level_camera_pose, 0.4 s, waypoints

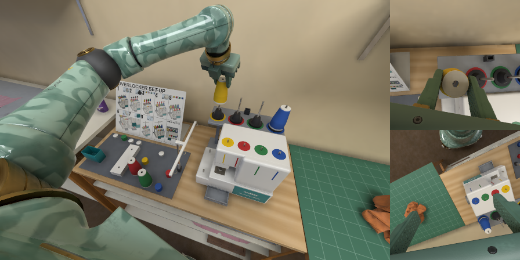R 245 2 86, 0 100 0, -87 0 49, 110. L 100 251 499, 26 87 42, 84 1 -54, 37. Base. Head 30 45. Camera 646, 0 70 71, 100 0 0
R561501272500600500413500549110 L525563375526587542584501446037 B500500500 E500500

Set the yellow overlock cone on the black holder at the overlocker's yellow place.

L525575374526587542584501446027
